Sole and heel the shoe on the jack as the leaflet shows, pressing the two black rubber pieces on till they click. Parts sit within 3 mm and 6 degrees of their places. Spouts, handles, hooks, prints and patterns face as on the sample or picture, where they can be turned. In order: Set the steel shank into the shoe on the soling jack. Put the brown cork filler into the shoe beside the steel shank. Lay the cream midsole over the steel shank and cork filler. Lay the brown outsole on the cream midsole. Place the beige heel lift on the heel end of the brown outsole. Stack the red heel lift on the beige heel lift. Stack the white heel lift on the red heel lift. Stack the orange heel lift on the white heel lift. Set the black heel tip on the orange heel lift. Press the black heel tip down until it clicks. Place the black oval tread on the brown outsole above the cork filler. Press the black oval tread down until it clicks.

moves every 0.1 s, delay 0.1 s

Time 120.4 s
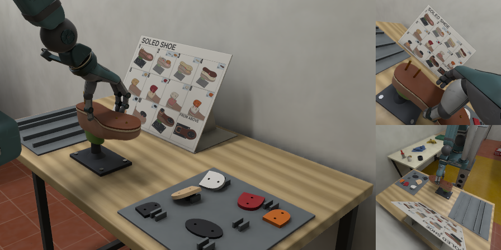C522 R448592505497600502573500568066t515506624i521587625m504588626e395468444

R500492500
R500487500
R500484499
R500486499
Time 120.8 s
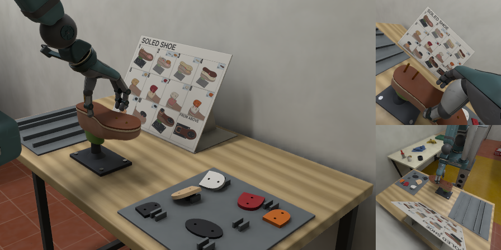C522 R448588505497600502573500568066t515506624i521587625m504588626e392466441

R500488500
R502490501502502500500
R504487501505505500500
R508482501508509500500
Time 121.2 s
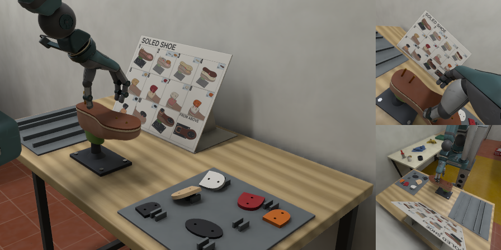C522 R449583505498600504575499567066t515506624i521587625m504588626e389465439

R510477501510511500500
R509479501510510500500
R506485501507508500500
R504493500504504501500
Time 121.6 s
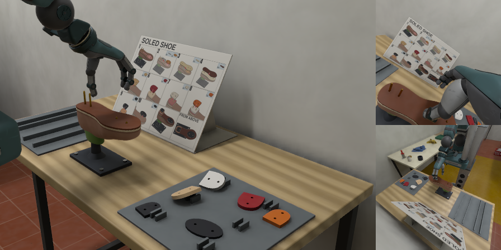C522 R452575506499598517583491555066t515506624i521587625m504588626e386463434

hold
R500500500500500500500
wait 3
Ri500501500m500498499
Rt500496501i499505501m500487496
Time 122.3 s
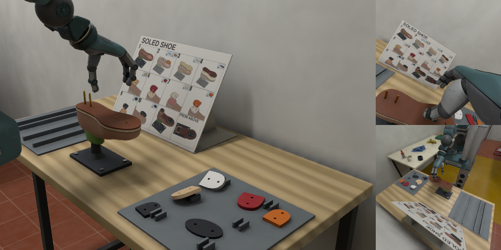C522 R453574506499598519584491553066t515506624i521587625m504587626e386463434

Rt500489500i497512500m501466479
Rt500485499i495515499m502461462
Rt500486498i495512498m502472459
hold
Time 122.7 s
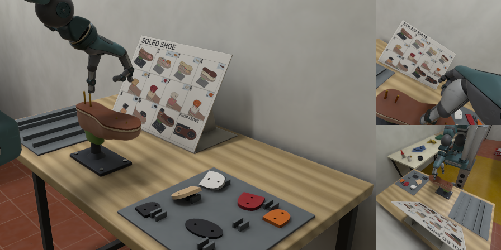C522 R453574506499598519584491553069t515491624i516604624m506546589e386463434

hold
Rm500499494
Rm500500495
B503500500
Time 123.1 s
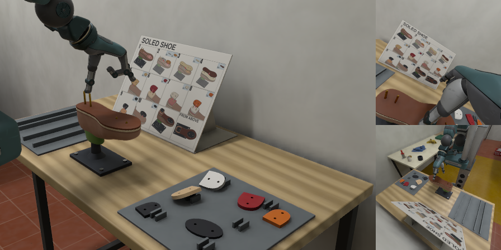C522 R453574506499598519584491553071t515488623i515604624m506544576e386463434

B512500500
B526500500
B540500500
B551500500
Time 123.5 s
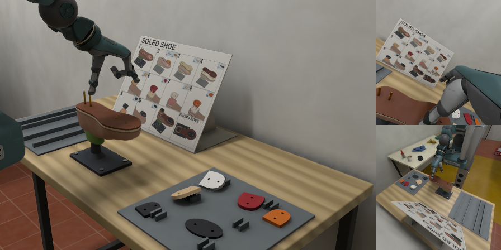C522 R459574500499598519584491553071t515488623i515604624m506544574e392463428

B559500500
B564500500
B567500500
B566500500
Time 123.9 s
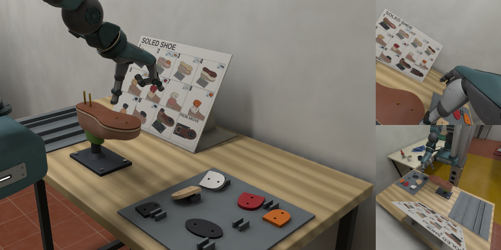C522 R476574481499598519584491553071t515488623i515604624m506544574e409463409

B562500500
B554500500
B545500500
B533500500
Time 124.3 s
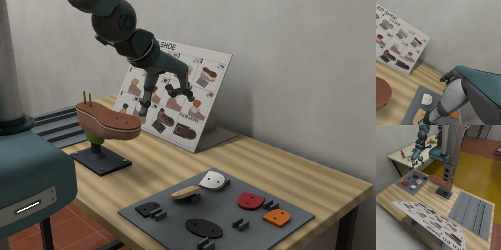C522 R492574464498598519584491553071t515488623i515604624m506544574e425463392

B519500500
hold
hold
hold
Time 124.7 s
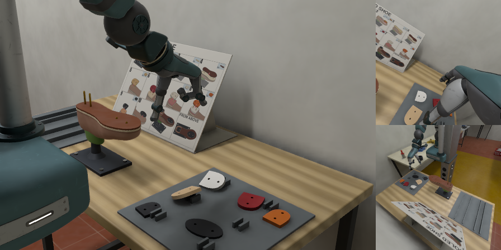C522 R495574461499598519584491553071t515488623i515604624m506544574e428463389

hold
hold
hold
R500510500501501500500t500505501i500495501
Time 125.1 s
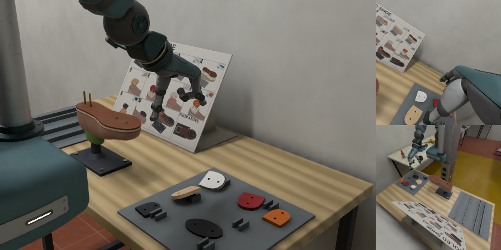C522 R495574461499598519584491553071t515488623i515604624m506544574e428463389

R501523500502502500500t500512501i500488501
R502541500503502500500t500514501i500487501
R502552500503503500500t500512500
R502559500504504501500t500504501i500501500
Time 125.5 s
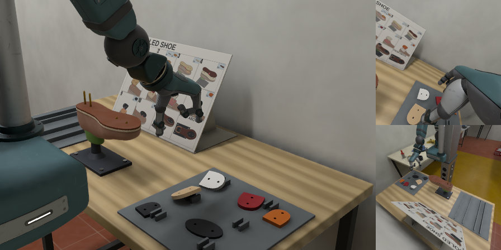C522 R496588461499597523586489550050t515502624i515590626m506544574e438468398

R502559500504504500500t500509500i500494500m500500498
R502556500504504500500t500504500i500498500m500499500
R502550500504503500500t500508500i500493500m500500499
R502536500t500498500i500502500m500500501
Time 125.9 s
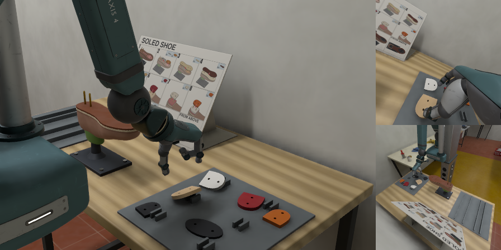C522 R497611461499596528588487545042t515508625i515587626m506543574e454481412

R501522500t500497500
hold
R500502499
hold
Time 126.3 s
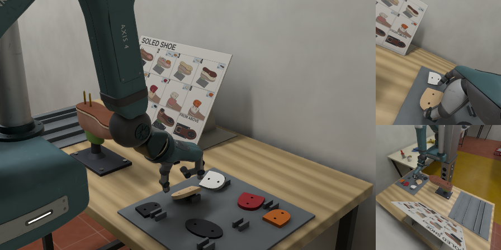C522 R497617461500596529589487544045t516506625i515589626m506544574e458485416

hold
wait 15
R500505500
R501509501501500500500
R502513501
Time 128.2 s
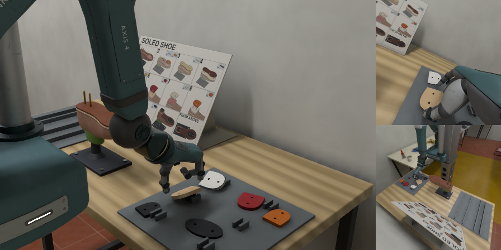C522 R497618461500596529589487544046t516506625i515589626m506544574e459487417

R502514501
R501513500
R501508500
R501504500500500500500
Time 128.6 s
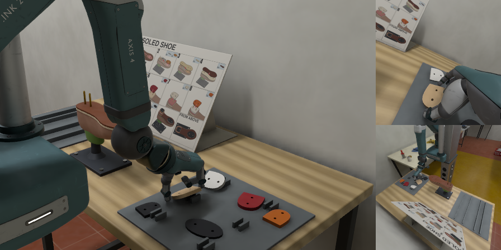C522 R498623462500596529589486544046t516506625i515589626m506544574e462491419

hold
hold
Rt500504500i500498500
hold
hold
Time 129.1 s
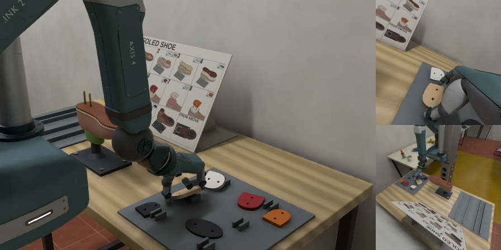C522 R498624462500596529589486544042t516508625i515588626m506544574e462492419

Rt500503500i500498500
Rt500503500
Rt500503500i500498500
Rt500503500i500498500
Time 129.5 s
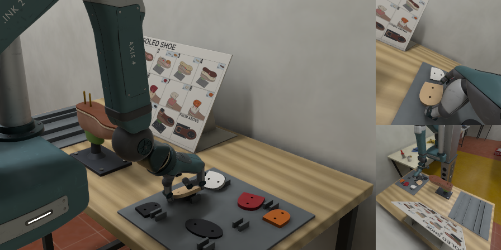C522 R498624462500596529589486544039t516511625i515586626m506544574e462491419

Rt500498500i500502500
Rt500504500i500497500m500500499
Rt500510499i500490500m500500497
Rt500516498i501485499
Rm500500497
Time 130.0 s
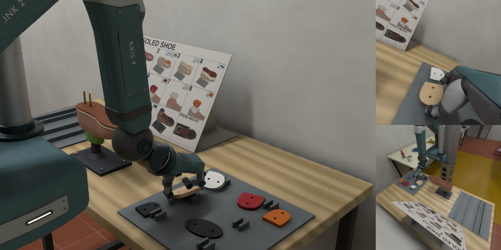C522 R498624462500596529589486544036t515513624i515585626m506544572e462491419

Rt501515498i502485498m500500497
Rt501515498i501484499m500500497
Rm500500497
Ri501485499m500500497
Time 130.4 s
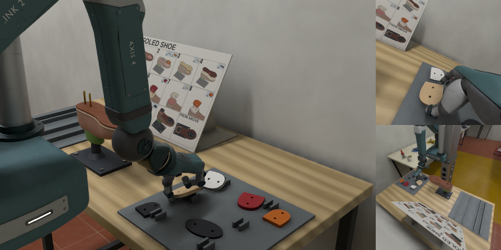C522 R498624462500596529589486544035t516514624i515584626m506544568e462492419

R499497500
R499494500m500500497
R500490500
R500488500
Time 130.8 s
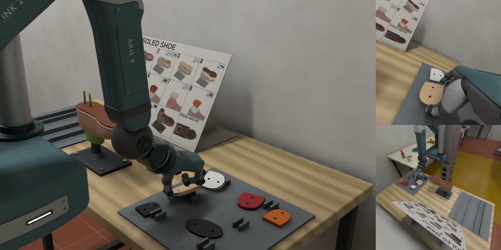C522 R498621462500596529589486544035t516514624i515584626m506544565e461490418

R500489500m500501498
R501491499
R507487496501503500500
R515480493502506501500
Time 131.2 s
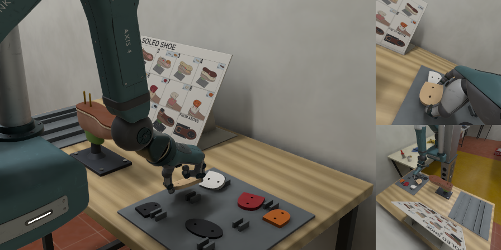C522 R499617461501596530589486543036t516514624i516584626m506545563e459486416

R525469488503509501500
R531462484503511502500
R535458481504512502500
R535457479504512502500
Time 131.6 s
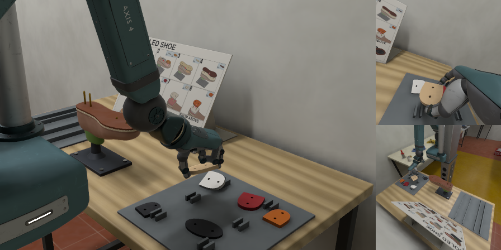C522 R510603456503594534595487529036t516514624i516584626m506545563e454478405

R535457478504512501500
R534457476504512501500
R534458474504512501500
R532459474504512501500
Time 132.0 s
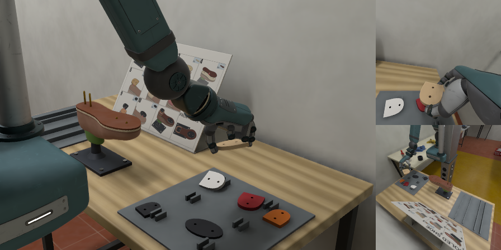C522 R524585447507592538599488511036t516514624i516584626m506545563e448470394

R527465477503510501500
R520474482502507501500
R512486489501504500500
hold
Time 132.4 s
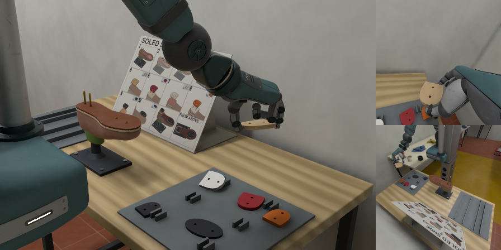C522 R533574440510591541599489500036t516514624i516584626m506545563e444468389

hold
hold
hold
B498500500
B494500500
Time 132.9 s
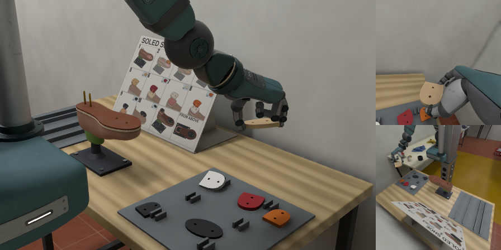C522 R533574440511591541599488500036t516514624i516584626m506545563e444468389

B489500500
B484500500
B479500500
B475500500
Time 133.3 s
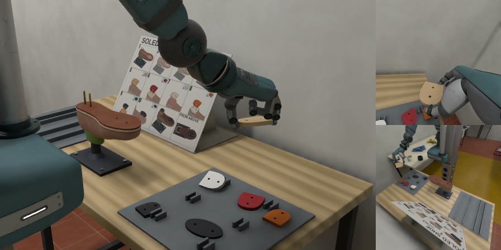C522 R529574444511591541599489500036t516514624i516584626m506545563e440468394

B470500500
B466500500
B462500500
B458500500
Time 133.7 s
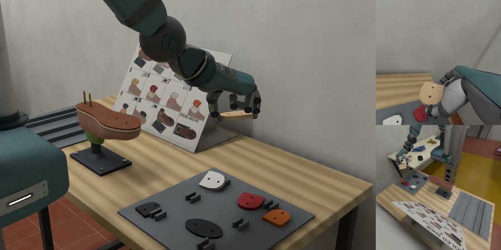C522 R520574454511591541599488500036t516514624i516584626m506545563e431468403

B454500500
B450500500
B446500500
B442500500
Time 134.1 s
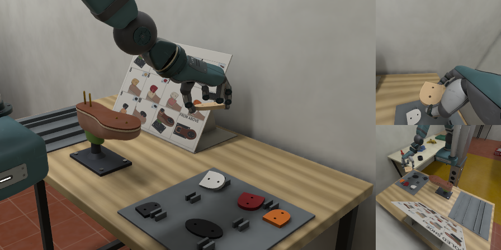C522 R506574469511591541599488500036t516514624i516584626m506545563e417468418

B439500500
B437500500
B434500500
B431500500
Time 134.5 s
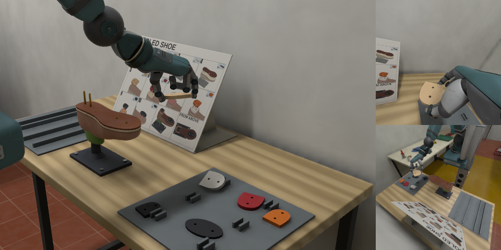C522 R489574488511591541599488500036t516514624i516584626m506545563e399468437

B428500501
B427500501
B425500500
Rt502515498i500485499 B423500500
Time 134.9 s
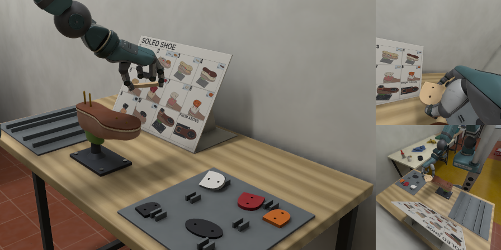C522 R468574510511591541599488500036t516514624i516584626m506545563e379468459

B422500500
B421500500
B420500500
B420500500
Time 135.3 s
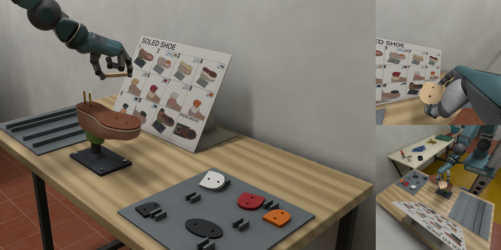C522 R446574533511591541599488500036t517514624i514584626m506545563e357468482

B420500500
B420500500
B420500500
Rt499515498i502485499 B420500500
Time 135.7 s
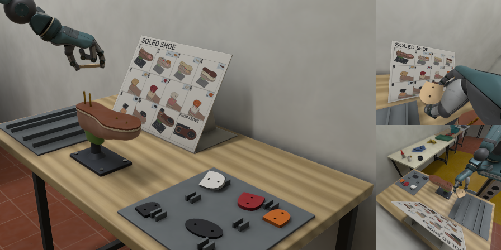C522 R424574557511591541599488500036t517514624i514584626m506545563e334468506

B421500500
B423500501
B424500501
B426500500
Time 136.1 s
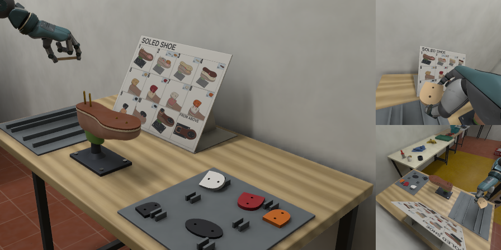C522 R402574581511591541599488500036t516514624i515584626m506545563e313468530

B428500500
B431500500
B433500500
B436500500
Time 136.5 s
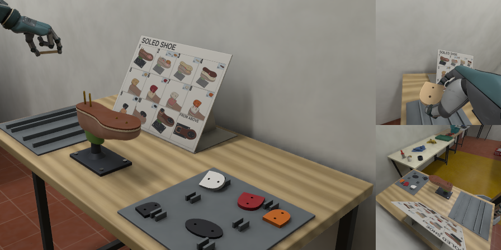C522 R382574602511591541599488500036t516514624i515584626m506545563e293468551

B438500500
B442500500
B445500500
B449500500
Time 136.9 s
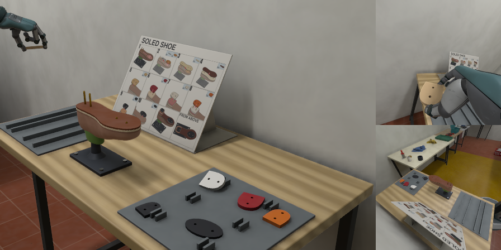C522 R366574619511591541599488500036t516514624i515584626m506545563e277468568

B452500500
B456500500
B461500500
B465500500
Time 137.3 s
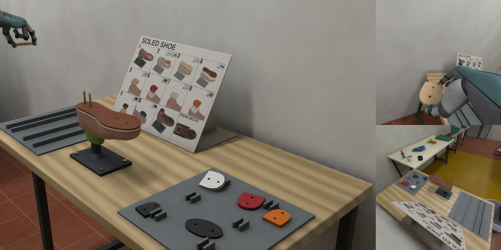C522 R353574633511591541599488500036t516514624i515584626m506545563e264468582

B469500500
B473500500
B478500500
B483500500
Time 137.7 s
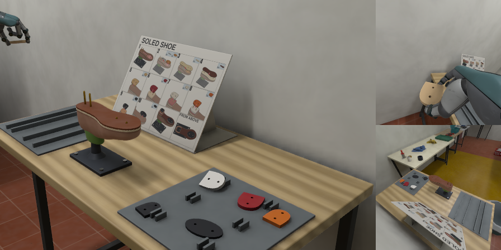C522 R345574641511591541599488500036t516514624i515584626m506545563e256468590

B487500500
B492500500
hold
hold
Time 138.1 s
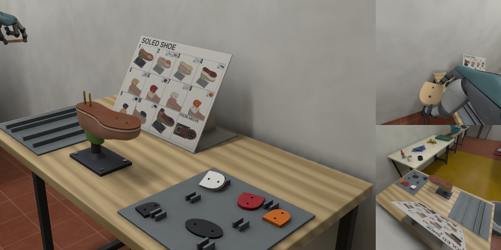C522 R343574644511591541599488500036t516514624i515584626m506545563e254468593

hold
hold
hold
B502500500
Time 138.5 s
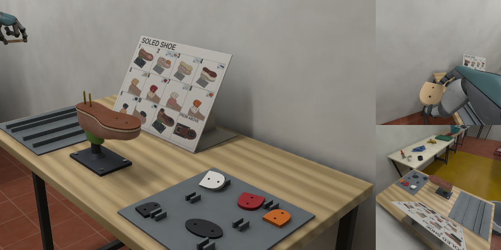C522 R343574644511591541599488500036t516514624i515584626m506545563e254468593

B507500500
B511500500
hold
hold
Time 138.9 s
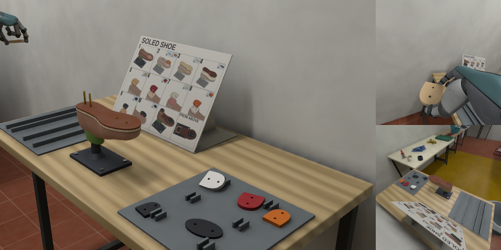C522 R345574641510591541599489500036t516514624i515584626m506545563e256468590

hold
R506499497500502500500 B500500500
R516499490501504500500
R527499485501506500500
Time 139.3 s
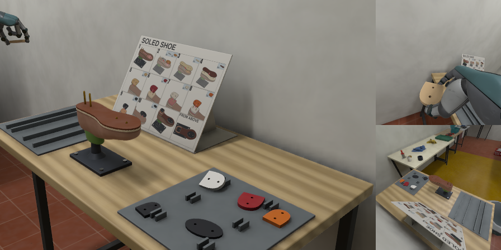C522 R348574640511591541599489498036t516514624i515584626m506545563e257468590

R534498481502508500500
R539497476502509500500
R540498472502510500500
R540498470502510500500
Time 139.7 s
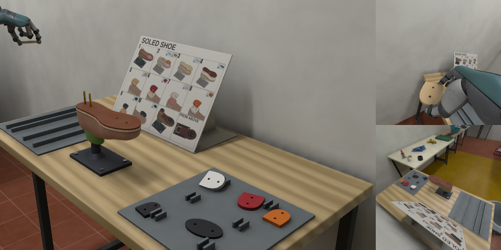C522 R363573631516589542598489485036t516514624i515584626m506545563e264471589

R539497469502510500500
R539497466502510500500
R537498464502510500500
R537498462502510500500
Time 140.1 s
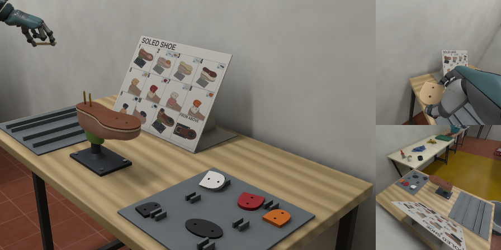C522 R379572619521588542596491472036t516514624i515584626m506545563e272475586

R536497461502510499500
R535497459502509499500
R534498458502509499500
R533497456502510499500
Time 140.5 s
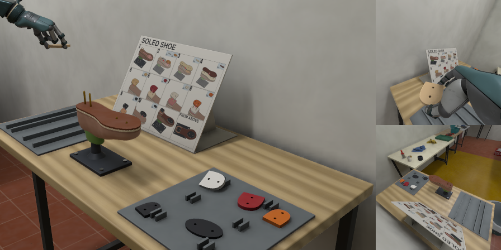C522 R394571603527587542591492459036t516514624i515584626m506545563e280480582

R532497454502510500500
R530497453502510500500
R529498451502510499500
R528498449502510499500
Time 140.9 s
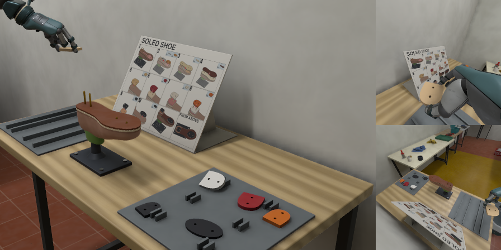C522 R407570585532586540584493447036t516514624i515584626m506545563e287486576

R526498448502510499500
R525497447502509499500
R524497446502509499500
R522498444502510499500
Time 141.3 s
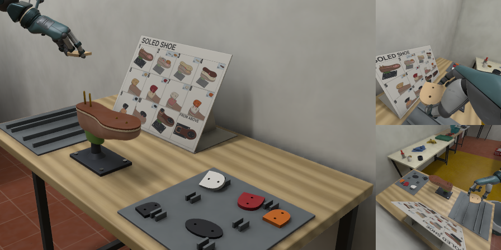C522 R418569564538584538576495436036t516514624i515584626m506545563e293494569

R520499443502510499500
R518503443502509498500
R516509444501509498500
R514515444501509499500
